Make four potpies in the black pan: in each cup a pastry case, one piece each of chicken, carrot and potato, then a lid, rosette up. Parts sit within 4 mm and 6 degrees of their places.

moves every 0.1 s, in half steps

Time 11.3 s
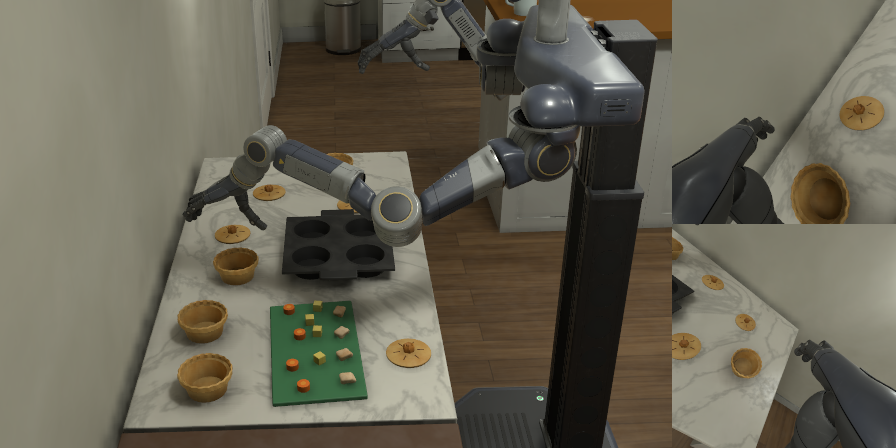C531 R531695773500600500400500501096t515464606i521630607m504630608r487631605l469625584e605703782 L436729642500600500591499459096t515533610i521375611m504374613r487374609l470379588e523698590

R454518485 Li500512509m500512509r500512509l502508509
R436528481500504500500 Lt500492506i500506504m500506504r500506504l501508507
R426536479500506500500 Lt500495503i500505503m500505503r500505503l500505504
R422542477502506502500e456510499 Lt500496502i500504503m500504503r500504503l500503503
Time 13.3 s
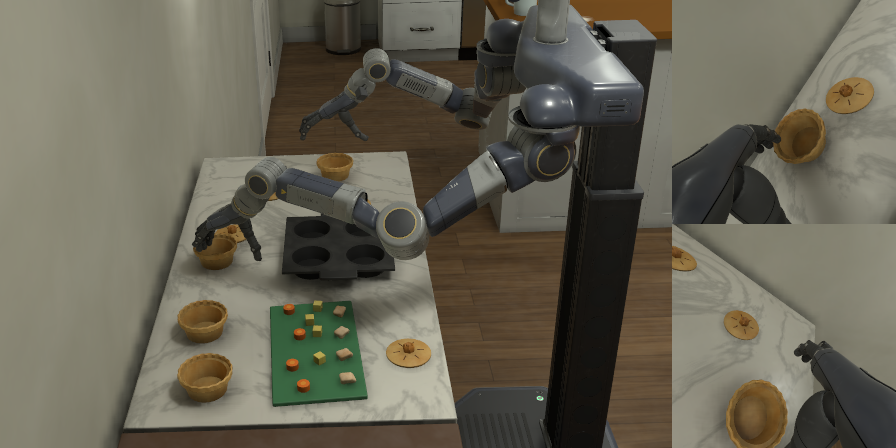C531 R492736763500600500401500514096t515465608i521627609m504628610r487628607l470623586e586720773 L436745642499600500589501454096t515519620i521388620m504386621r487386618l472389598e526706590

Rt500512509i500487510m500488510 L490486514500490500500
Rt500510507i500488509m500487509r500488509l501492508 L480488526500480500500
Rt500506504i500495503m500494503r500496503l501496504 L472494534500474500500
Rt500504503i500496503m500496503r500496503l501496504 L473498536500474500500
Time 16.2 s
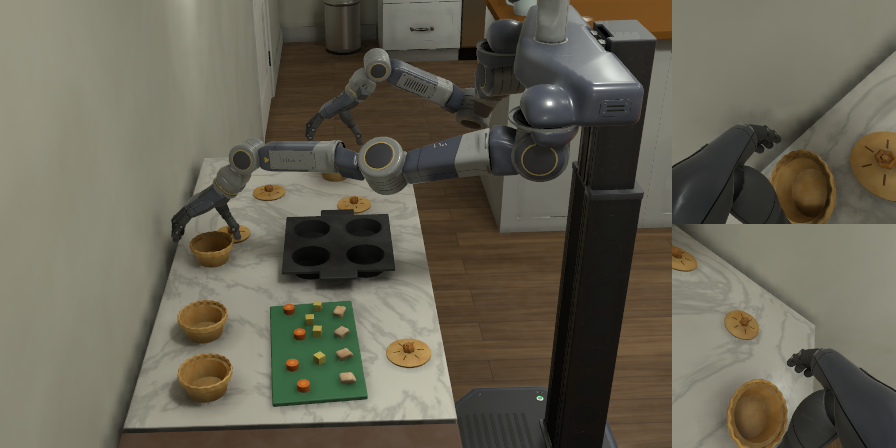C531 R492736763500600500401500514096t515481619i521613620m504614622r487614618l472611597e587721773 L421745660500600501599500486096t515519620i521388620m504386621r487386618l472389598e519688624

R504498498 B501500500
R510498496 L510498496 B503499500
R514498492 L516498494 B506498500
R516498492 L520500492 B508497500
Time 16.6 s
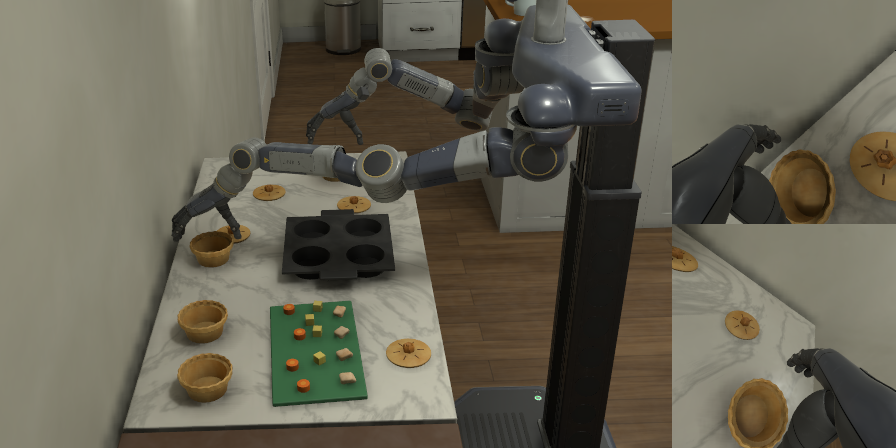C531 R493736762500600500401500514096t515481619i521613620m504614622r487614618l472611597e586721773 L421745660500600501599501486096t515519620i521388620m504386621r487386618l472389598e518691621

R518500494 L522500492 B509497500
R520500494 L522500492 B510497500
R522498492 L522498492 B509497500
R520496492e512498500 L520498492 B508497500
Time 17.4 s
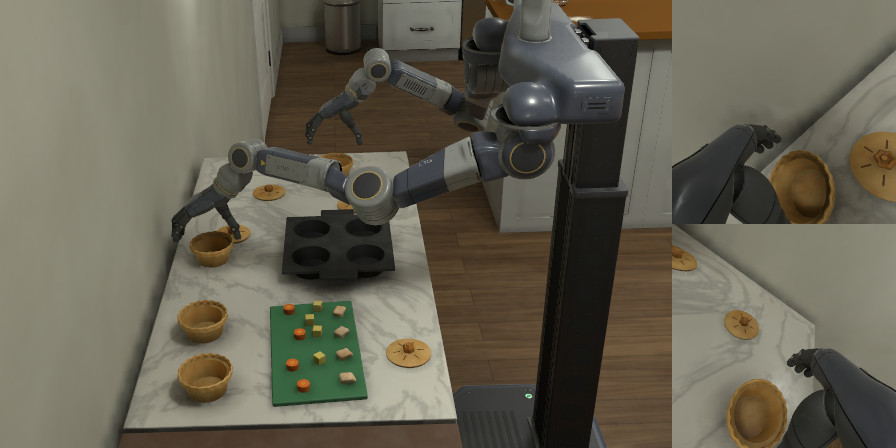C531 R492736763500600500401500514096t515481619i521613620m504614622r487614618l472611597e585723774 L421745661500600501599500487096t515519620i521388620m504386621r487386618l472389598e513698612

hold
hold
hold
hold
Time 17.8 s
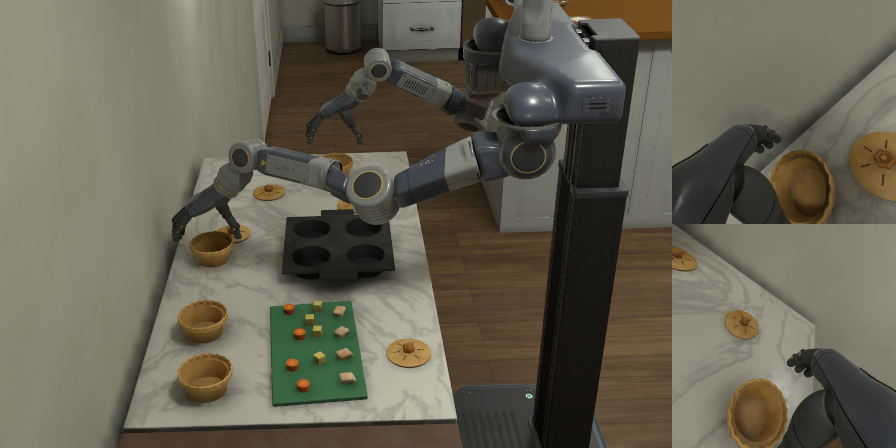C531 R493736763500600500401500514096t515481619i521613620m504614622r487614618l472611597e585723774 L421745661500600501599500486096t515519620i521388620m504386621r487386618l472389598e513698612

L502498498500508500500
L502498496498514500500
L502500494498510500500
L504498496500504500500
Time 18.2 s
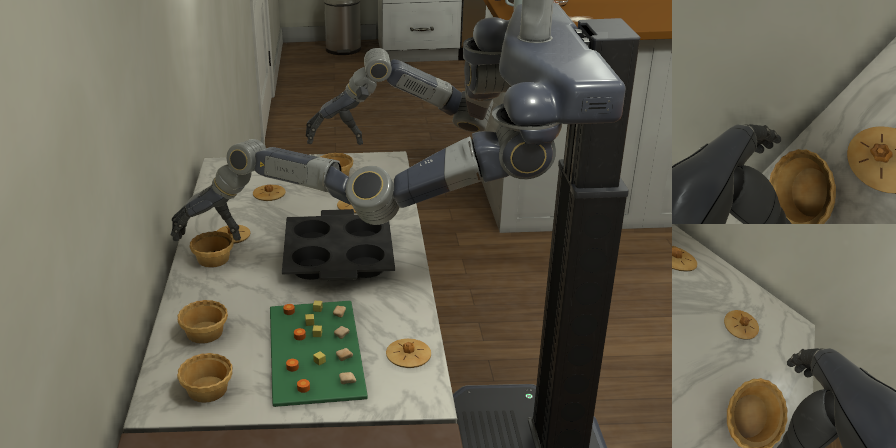C531 R493736763500600500401500514096t515481619i521613620m504614622r487614618l472611597e585723774 L421745660500600500598500479096t515519620i521388620m504386621r487386618l472389598e513698612

hold
hold
L502510498
L502522498
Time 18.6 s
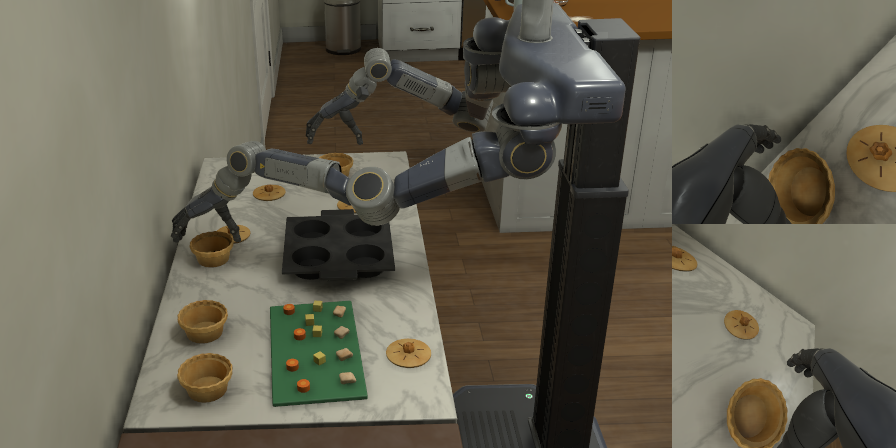C531 R493736763500600500401500514096t515481619i521613620m504614622r487614618l472611597e585723774 L421747660500600500598500479096t515519620i521388620m504386621r487386618l472389598e513698612

L502524500
L504518500
L504510498
hold
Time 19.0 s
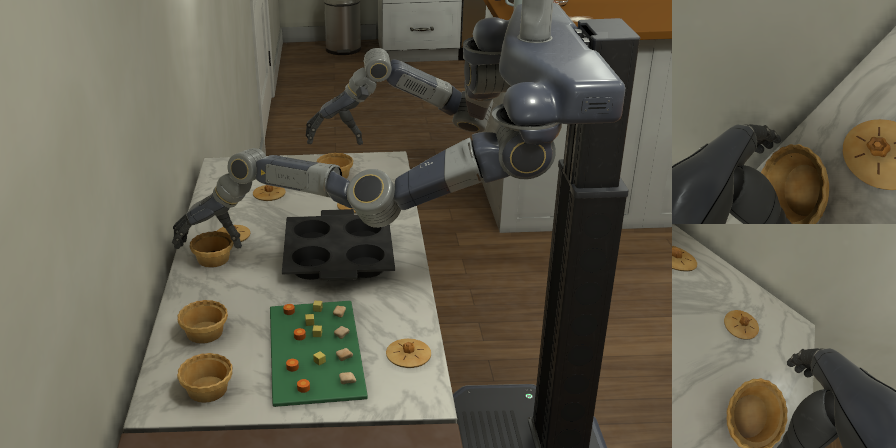C531 R493736763500600500401500514096t515481619i521613620m504614622r487614618l472611597e585723774 L421750660500600500598500479096t515519620i521388620m504386621r487386618l472389598e513700613

hold
hold
Lt500491504i500508504m500508504r500509504l500507505
Lt500488505i500511505m500512504r500512504l500510506
Lt500489504i500511504m500512503r500512503l500510506
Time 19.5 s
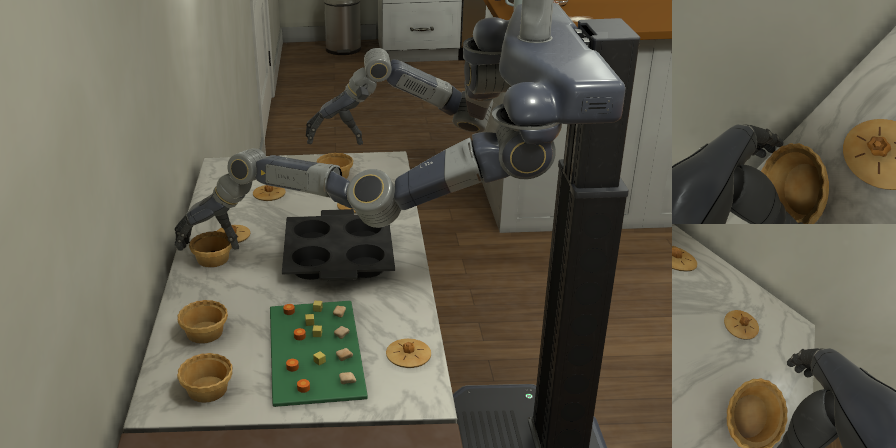C531 R493736763500600500401500514096t515481619i521613620m504614622r487614618l472611597e585723774 L421750660500600500598500479096t515511623i521396624m504395625r487396621l472397603e513700613

Lt500492502i500509502m500510501r500510501l500508505
Lt500504499i500503501m500513501r500512500l500504502
Li500502501m500502501r500505500l501504502
Lt500498500i500503501m500498500
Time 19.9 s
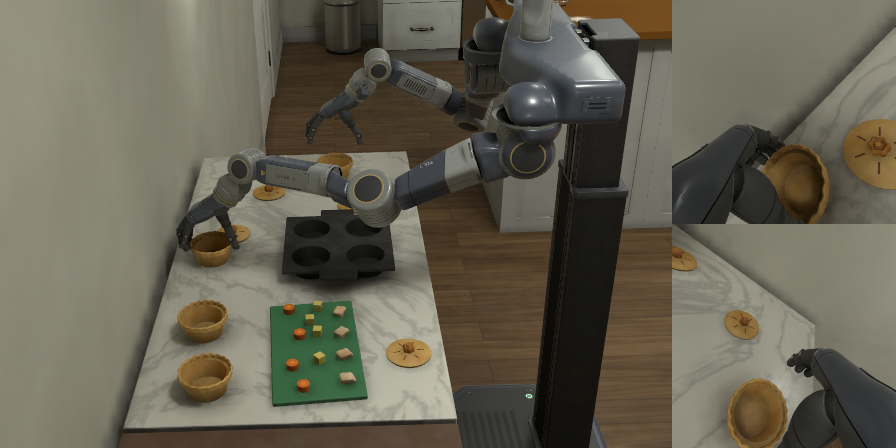C531 R493736763500600500401500514096t515481619i521613620m504614622r487614618l472611597e585723774 L421750660500600500598500479096t515514622i521400626m504403626r488406622l473405607e513700613

Lt500489502i500506501
Lt500492502i500505501m500500499
Lt500491503i500510501m500506500r500505500l500504502
L504490498
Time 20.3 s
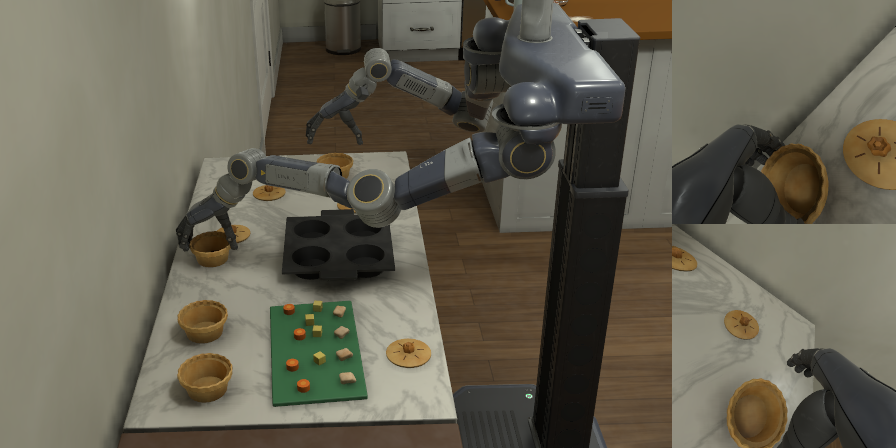C531 R493736763500600500401500514096t515481619i521613620m504614622r487614618l472611597e585723774 L421750660500600500598500479092t514510624i521403626m504404625r488408622l473406608e513700613

L506474500500502500500m500505500
L520460504500504500500t501490503i500507500m500502500
L544450509502508500500
L568452515500512500500
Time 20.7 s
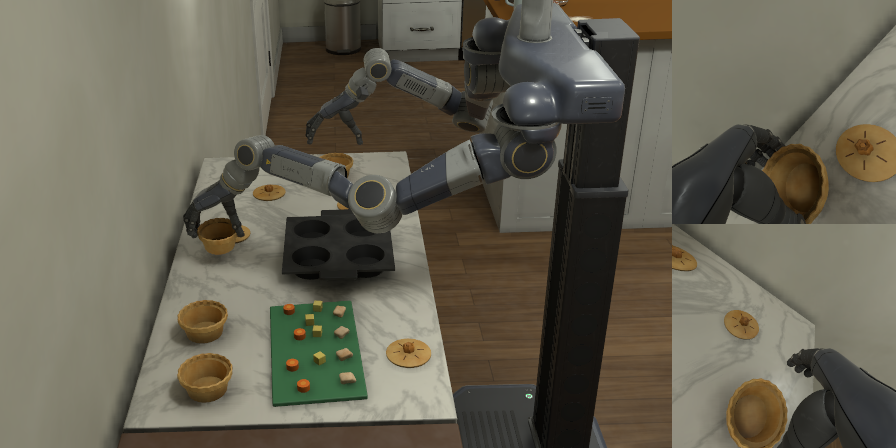C531 R493736763500600500401500514096t515481619i521613620m504614622r487614618l472611597e585723774 L427742662500600500597500475089t515508624i521404625m504405625r488410622l473408608e514701608

L586460521500514500500e513520452
L594470525500514500500
L596476527500516498500
L598484527500516498500t500494501i499507501m500503500
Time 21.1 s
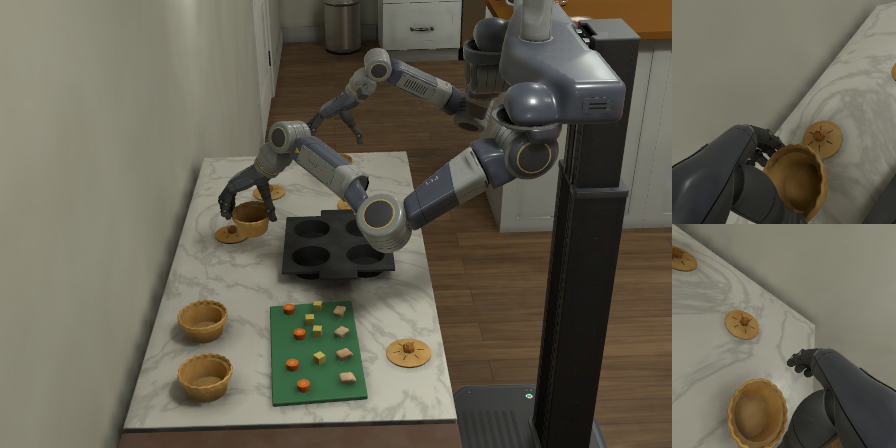C531 R493736763500600500401500514096t515481619i521613620m504614622r487614618l472611597e585723774 L447735668499600500593501464086t515506625i521404625m504405625r488410622l473408608e517706599

L600490527500516498500
L598496525500516498500e516522484
L592500525500514498500t500493502i500507501m500503500r500502500l500502501e516520488
L582508523500512498500e516522494
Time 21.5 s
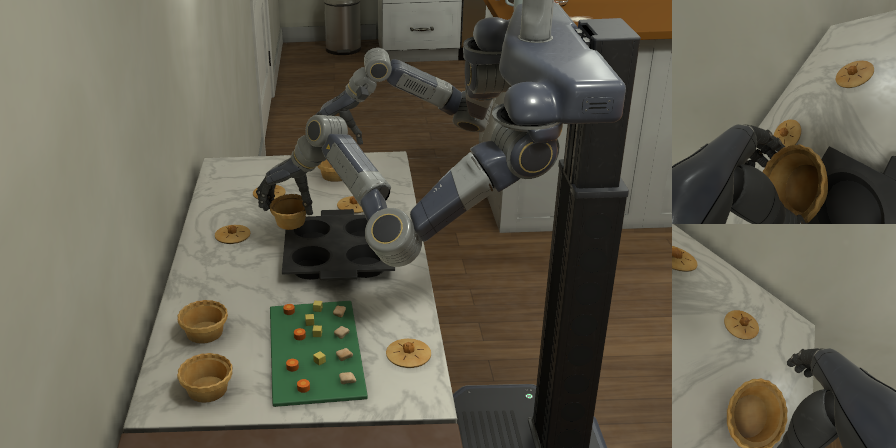C531 R493736763500600500401500514096t515481619i521613620m504614622r487614618l472611597e585723774 L468735674500600500589500454085t515507625i521406626m504408625r488411622l473409609e521712595

L568514519500510500500e514522496
L548518511500506500500
L530520506500504498500
L516516502500504498500
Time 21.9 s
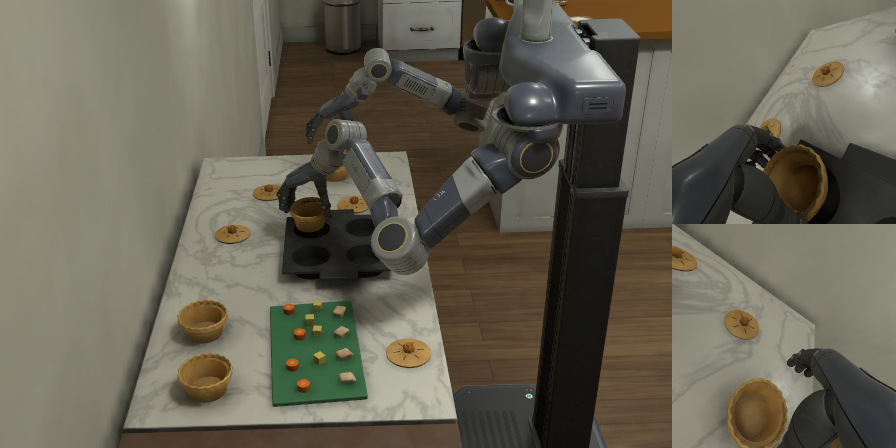C531 R493736763500600500401500514096t515481619i521613620m504614622r487614618l472611597e585723774 L477739676500600500587500450084t515506625i521407626m504408625r488412622l473411609e524716594

L506508500
hold
hold
hold
L504510498
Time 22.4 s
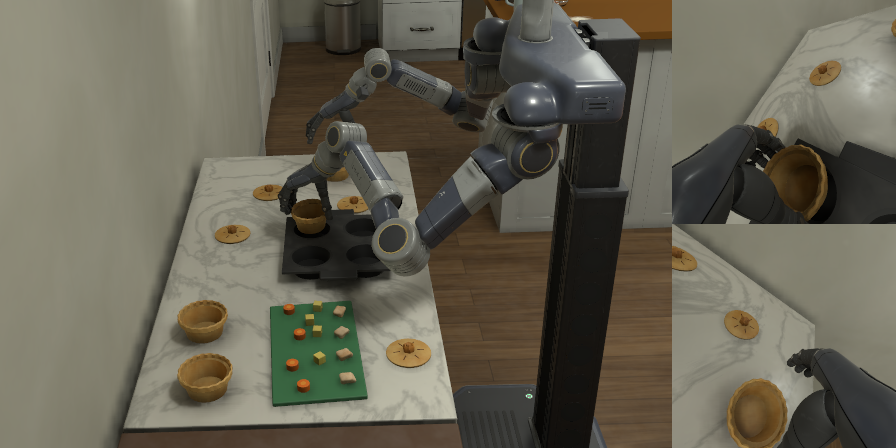C531 R493736763500600500401500514096t515481619i521613620m504614622r487614618l472611597e585723774 L477740677500600500586500450083t515506625i521407626m504408625r488412622l473411609e525717594

L506522498
L504528496
L502530496
L502526498
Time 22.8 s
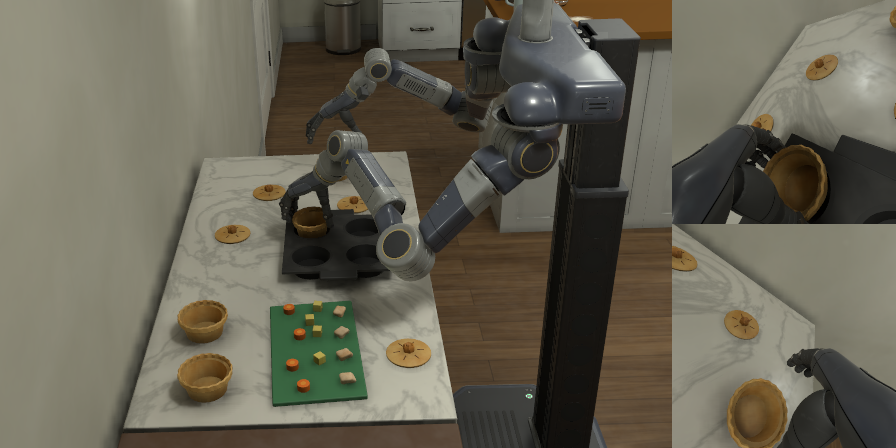C531 R493736763500600500401500514096t515481619i521613620m504614622r487614618l472611597e585723774 L478746676500600500586500450082t515505625i521407626m504408625r488412622l473411609e527720593

L502518498
L502510498
hold
hold
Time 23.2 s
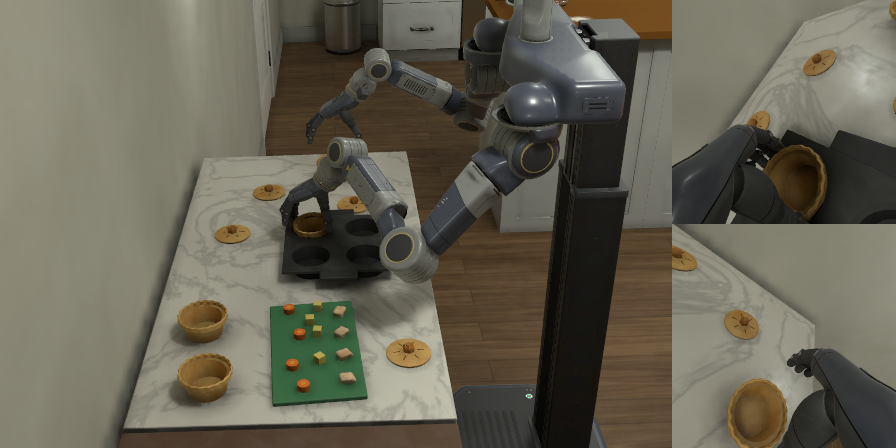C531 R493736763500600500401500514096t515481619i521613620m504614622r487614618l472611597e585723774 L478749676500600500586500450082t515505625i521407626m504408625r488412622l473411609e529722593

hold
Lt500497500i500503500
L502500498t500501500i500499500m500499500
Lt500502500i500498500m500498500r500498500l500499499
Lt500503499i500497500m500497500r500497500l500497499
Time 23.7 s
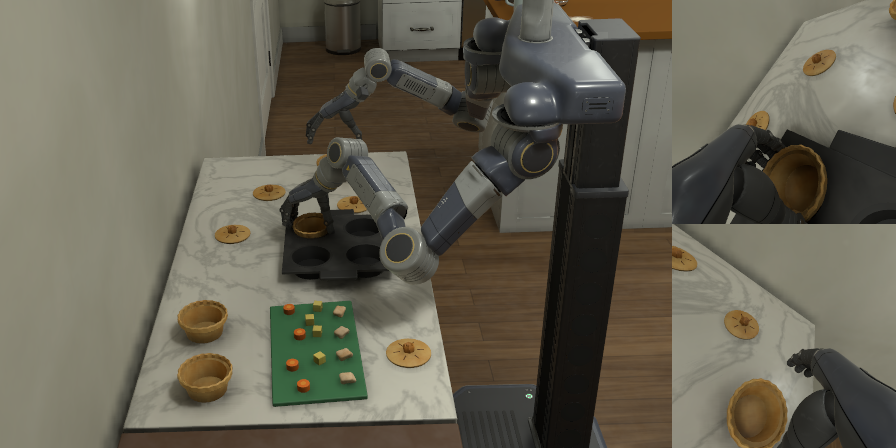C531 R493736763500600500401500514096t515481619i521613620m504614622r487614618l472611597e585723774 L478749676500600500586500450086t515507625i521405626m504407625r488411622l473411609e529722593

Lt500503499i500496500m500496500r500495500l500495498
L502496498t500508497i500493500m500488500r500488500l500490496
L502484496t500513494i500486496m500483497r500482497l500485492
L498472492t500510495i500488496r500484497
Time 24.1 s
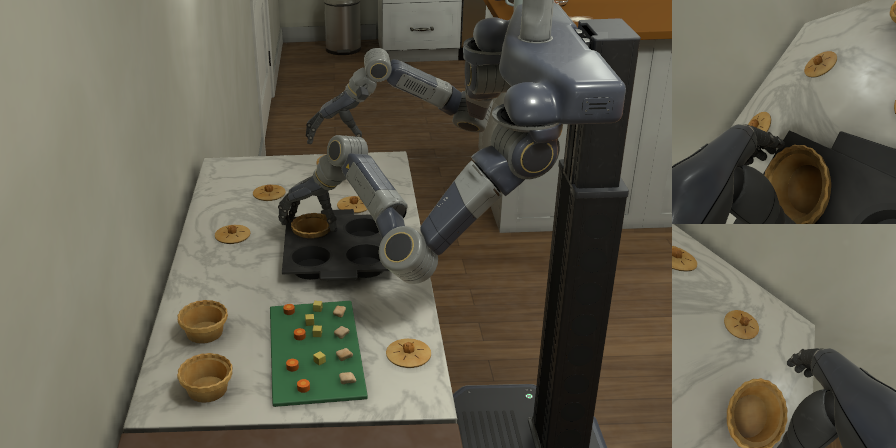C531 R493736763500600500401500514096t515481619i521613620m504614622r487614618l472611597e585723774 L477747676500600500586500450096t515517621i521395624m504393624r487396620l473400604e528721593

L488468472500496500500t500504498i500491496r500489497e492482484
L473468448500494500500t500499500i500492496
L459472429502494500500
L449478413500492500500r500499500
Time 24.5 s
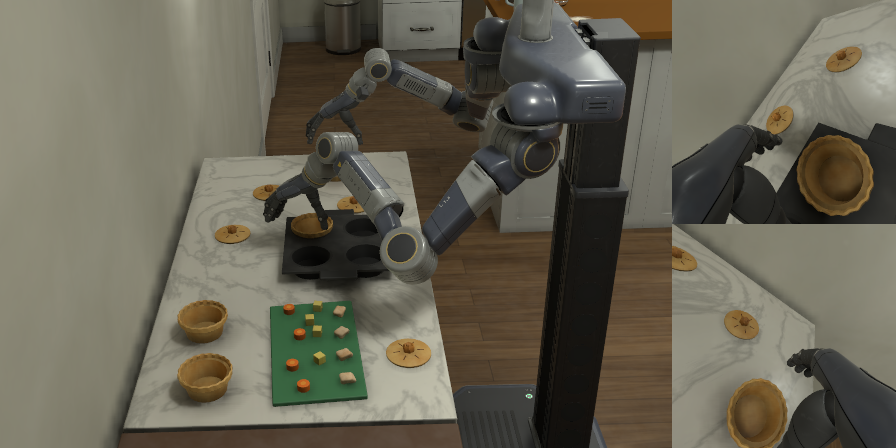C531 R493736763500600500401500514096t515481619i521613620m504614622r487614618l472611597e585723774 L470741664500600500589500453096t515518620i521390623m504389622r487388618l474397603e528718588

L445484407500490500500
L447488407500490500500e509488460
L447492407500490500500e509486462
L445494407500490502500e510486468
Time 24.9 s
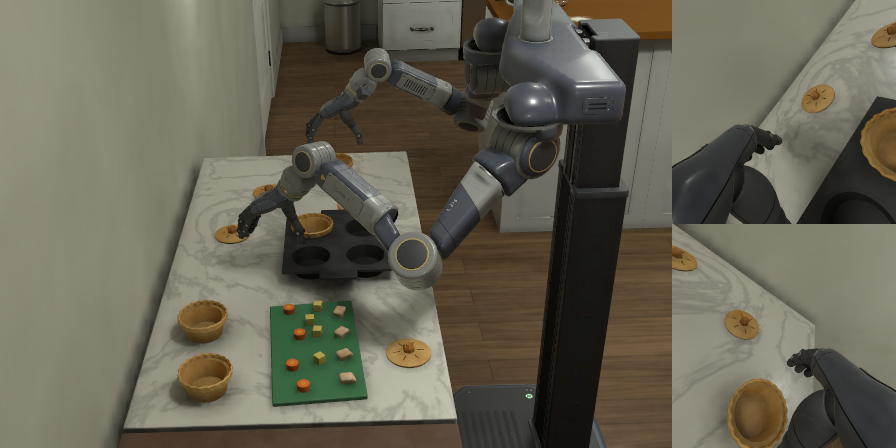C531 R493736763500600500401500514096t515481619i521613620m504614622r487614618l472611597e585723774 L457738643500600500592500460096t515518620i521390622m504388622r487388619l474397603e530716579

L445496407500490502500
L445496405500488500500
L445498405500488500500
L447500407500490500500
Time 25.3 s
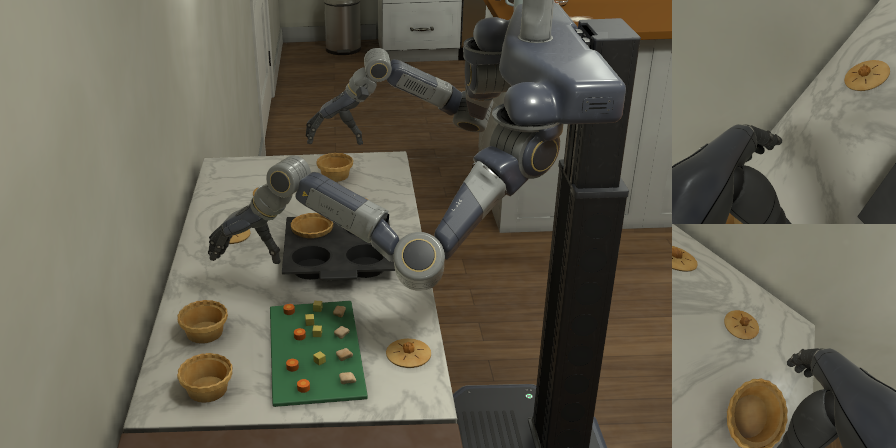C531 R493736763500600500401500514096t515481619i521613620m504614622r487614618l472611597e585723774 L445738623501600501595500468096t515518620i521390622m504388622r487388619l474397603e532713574

L447502407500490502500
L447506409500490502500e492476488
L447510411500490502500
L451512415498492500500
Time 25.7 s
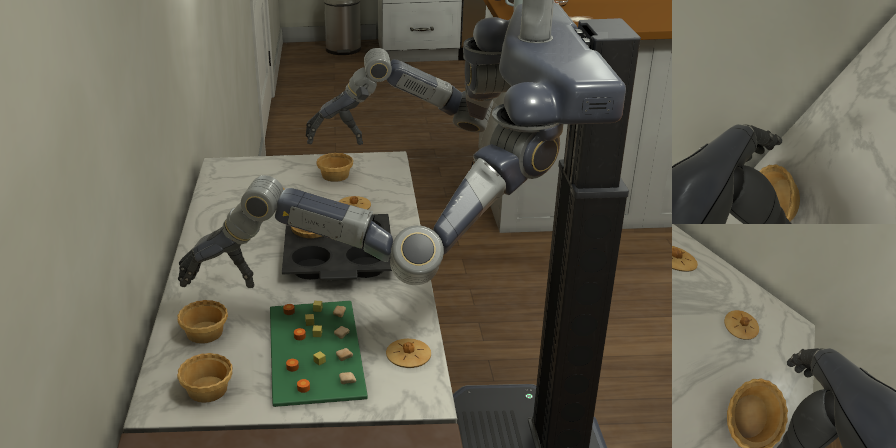C531 R493736763500600500401500514096t515481619i521613620m504614622r487614618l472611597e585723774 L432740602500600501597500475096t515518620i521390622m504388622r487388619l474397603e530708572

L459514429498494500500
L467516442500494502500
L479518460
L488516476498498502500
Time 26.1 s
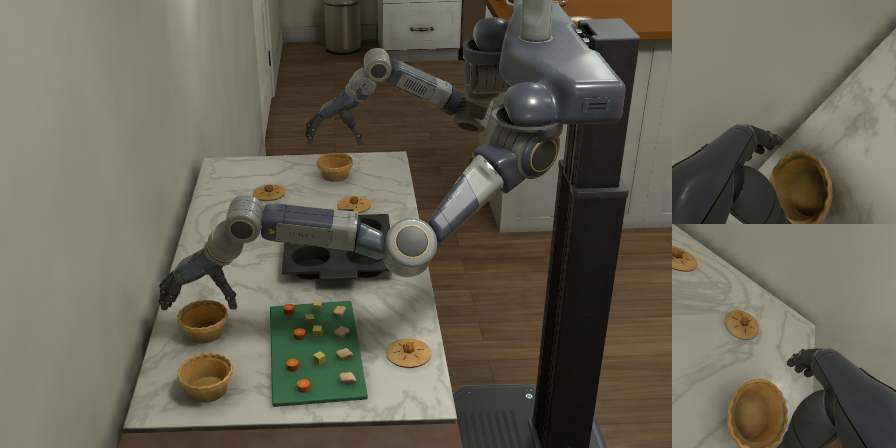C531 R493736763500600500401500514096t515481619i521613620m504614622r487614618l472611597e585723774 L426744591500600501598500478096t515518620i521390622m504388622r487388619l473397603e527705574

L496510490
L500502498500498500500
L502500500
hold
hold
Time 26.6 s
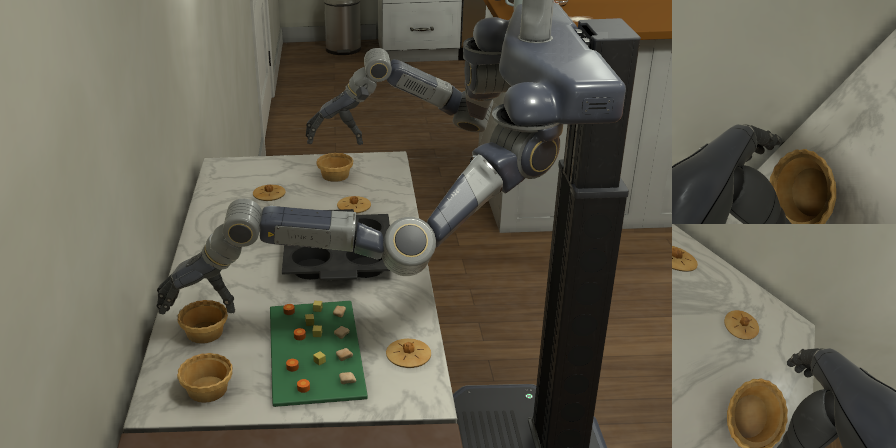C531 R493736763500600500401500514096t515481619i521613620m504614622r487614618l472611597e585723774 L425745590500600500598500479096t515518620i521390622m504388622r487388619l473397603e526705574

hold
L504510500t500502500i500494497m500498499r500499499l498492495
L506520500
L504522500t500501499
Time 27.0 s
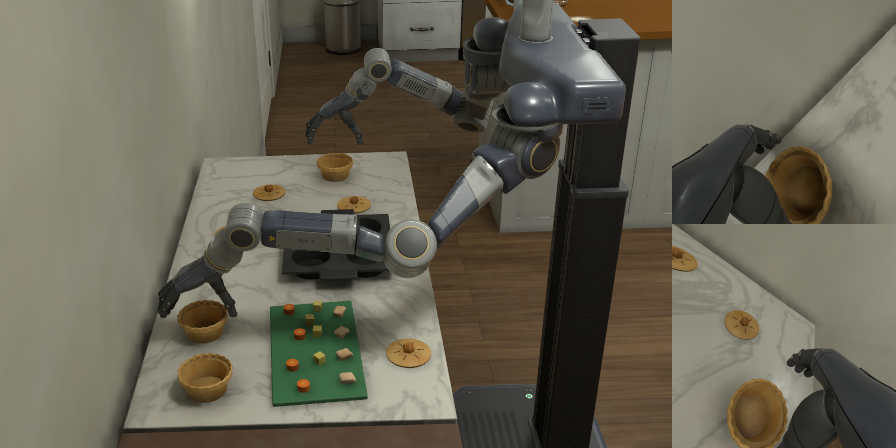C531 R493736763500600500401500514096t515481619i521613620m504614622r487614618l472611597e585723774 L425748591500600500598500479096t515519620i521388621m504387622r487387618l472390598e527706574

L504520500r500499500
L504512500
hold
hold
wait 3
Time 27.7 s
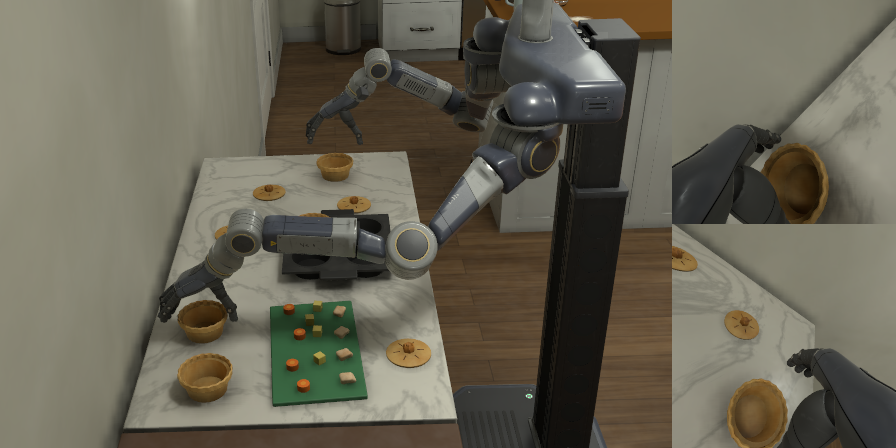C531 R493736763500600500401500514096t515481619i521613620m504614622r487614618l472611597e585723774 L425750591500600500598500479096t515519619i521387621m504387622r487386618l471389597e527707575

Lt500494504i500515504m500509504r500509504l501512507
L502498500t500490505i500519504m500512504r500513504l501514509
Lt500489505m500512503r500512503
Lt500495502m500510501r500511501
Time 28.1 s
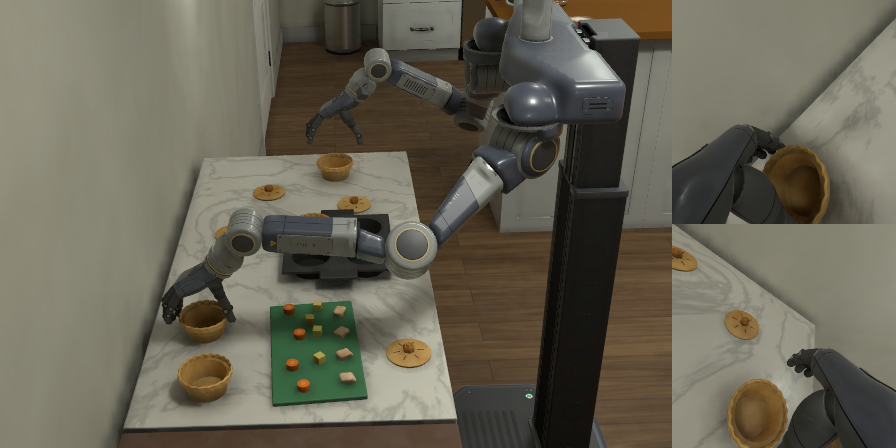C531 R493736763500600500401500514096t515481619i521613620m504614622r487614618l472611597e585723774 L425750591500600500598500479096t515514622i521403626m504398625r487398622l472401605e527707575

Lt500501500i500494500m500512500r500512500l500503501
Lm500511500r500511500l500507503
Lt500494502i500506501m500498500r500504500l500503502
Lt500487504i500512501m500495500
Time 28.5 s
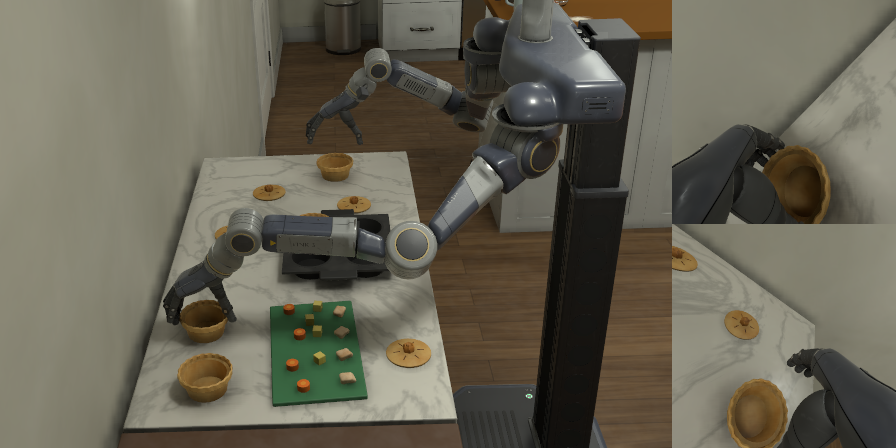C531 R493736763500600500401500514096t515481619i521613620m504614622r487614618l472611597e585723774 L425750591500600500598500479096t515515622i521401626m504406626r487410622l472407608e527707575

Lr500498500
L502500500t500487504i500505499m500499500
L502492500t501490503i500505500m500501500
L504476504500502502500i500507500
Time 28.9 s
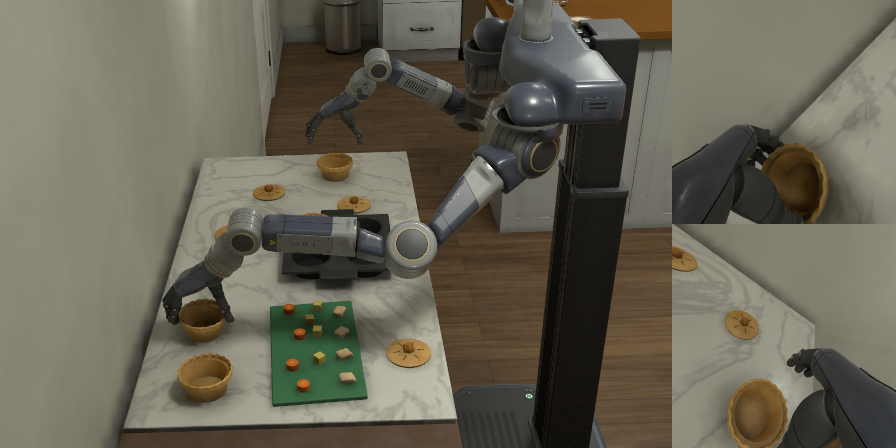C531 R493736763500600500401500514096t515481619i521613620m504614622r487614618l472611597e585723774 L425750591500600500598500479092t514509624i521402625m504402625r487408622l473408608e527707575

L518460518t501494502e508494484
L541452537500502500500
L557454555500504500500
L567464569500506500500t500491502i499510501m500503500r500503500l500501500
